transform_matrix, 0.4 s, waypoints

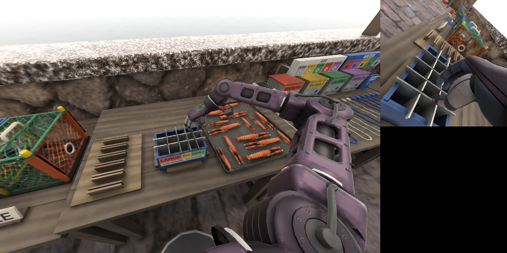R 438 -253 148, 3 10 -99, 34 94 10, 16, tips 13 25 104, 20 54 105, 5 54 105, -9 34 55, -18 33 49. Base. Head -31 44. Camera 121 -45 529, 62 -37 -69, -51 -86 0
matrix: -0.941 0.337 0.026 0.438 0.338 0.936 0.098 -0.253 0.009 0.101 -0.995 0.148; gripper: 0.016; thumb: 0.013 0.025 0.104; index: 0.020 0.054 0.105; middle: 0.005 0.054 0.105; ring: -0.009 0.034 0.055; little: -0.018 0.033 0.049
base: 0.000 0.000 0.000
head: -0.534 0.766

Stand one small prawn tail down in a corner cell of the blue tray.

gripper: 0.017; thumb: 0.012 0.025 0.104; ring: -0.009 0.034 0.054
base: 0.020 -0.022 -0.093
